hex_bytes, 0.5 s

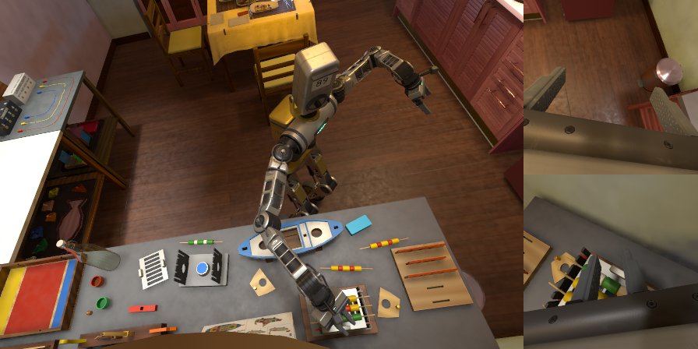R 125 974 17, 52 69 -50, -69 -1 -73, 28. L 611 941 884, 65 73 -21, -31 0 -95, 110. Base. Camera 1226, -13 85 52, 99 15 0

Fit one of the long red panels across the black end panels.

800800800800800800BF68007FB80280080080000093E834BAA
